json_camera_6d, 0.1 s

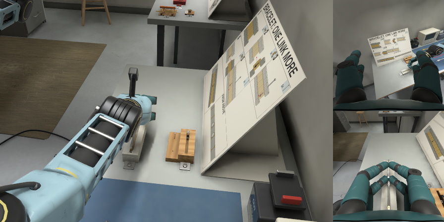R -66 -14 776, 9 -13 99, 99 9 -7, 0, tips 19 -7 131, 19 7 131, -19 8 131, -19 -8 131. L -175 -399 748, 88 47 -9, -42 65 -64, 112, tips 19 66 131, 19 -66 131, -19 -66 131, -19 66 131. Base. Camera 527, 3 -80 -60
{"right": {"position": [-0.066, -0.014, 0.776], "rotation": [0.081, -0.987, -0.139, 0.993, 0.092, -0.074], "gripper": 0.000, "thumb": [0.019, -0.007, 0.131], "index": [0.019, 0.007, 0.131], "middle": [-0.019, 0.008, 0.131], "ring": [-0.019, -0.008, 0.131]}, "left": {"position": [-0.175, -0.399, 0.748], "rotation": [0.241, -0.599, -0.763, -0.415, 0.647, -0.639], "gripper": 0.112, "thumb": [0.019, 0.066, 0.131], "index": [0.019, -0.066, 0.131], "middle": [-0.019, -0.066, 0.131], "ring": [-0.019, 0.066, 0.131]}, "base": [0.000, 0.000, 0.000]}

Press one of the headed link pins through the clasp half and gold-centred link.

{"right": {"position": [-0.066, -0.014, 0.776], "rotation": [0.081, -0.987, -0.139, 0.993, 0.092, -0.075], "gripper": 0.000, "thumb": [0.019, -0.006, 0.130], "index": [0.019, 0.005, 0.130], "middle": [-0.019, 0.006, 0.130], "ring": [-0.019, -0.006, 0.130]}, "left": {"position": [-0.175, -0.399, 0.748], "rotation": [0.240, -0.599, -0.764, -0.415, 0.648, -0.638], "gripper": 0.112, "thumb": [0.019, 0.066, 0.131], "index": [0.019, -0.066, 0.131], "middle": [-0.019, -0.066, 0.131], "ring": [-0.019, 0.066, 0.131]}, "base": [0.000, 0.000, 0.000]}
